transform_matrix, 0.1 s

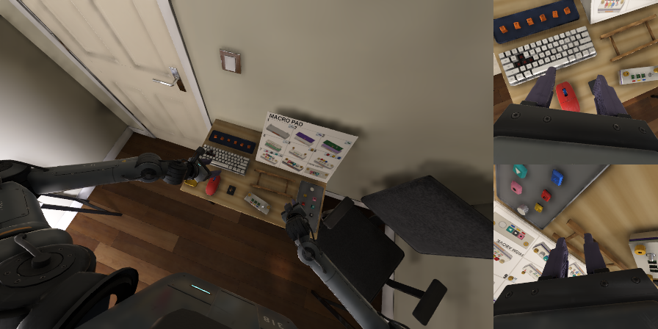R 390 -146 83, 56 4 -83, -69 57 -43, 28. L 405 250 201, 51 -29 -81, -50 -87 0, 60. Base. Camera 213 19 902, 34 12 -93, 34 -94 0
right matrix: -0.457 -0.695 0.555 0.390 -0.818 0.574 0.045 -0.146 -0.350 -0.434 -0.830 0.083; gripper: 0.028
left matrix: 0.701 -0.497 0.512 0.405 -0.402 -0.868 -0.292 0.250 0.589 -0.002 -0.808 0.201; gripper: 0.060
base: 0.000 0.000 0.000

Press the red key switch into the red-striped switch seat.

right matrix: -0.121 -0.802 0.585 0.396 -0.984 0.175 0.037 -0.159 -0.133 -0.571 -0.810 0.082
left matrix: 0.701 -0.497 0.512 0.405 -0.403 -0.868 -0.292 0.250 0.589 -0.002 -0.808 0.201
